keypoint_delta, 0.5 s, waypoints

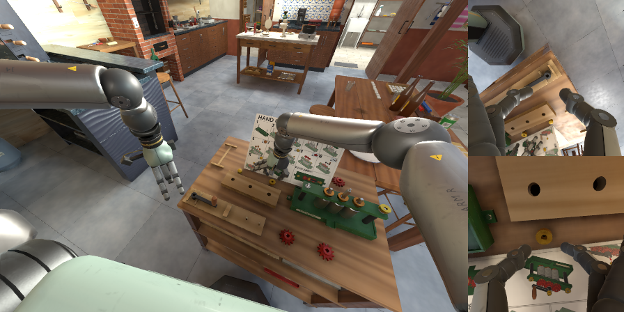R 191 610 456, 0 100 1, -89 -1 45, 42, tips 0 -31 145, 23 102 129, 0 29 146, -23 100 131. L -231 442 339, 1 100 0, -46 1 89, 38, tips 0 29 145, 23 -101 131, 0 -27 146, -23 -103 129. Base. Camera 677, 0 72 69, 100 0 0

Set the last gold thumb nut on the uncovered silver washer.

R506544501495501501504501499t500500500i500500500m500500500r500503497 L500500500502500496498500504t500500499i500498498m500501500r500499500 B500500500
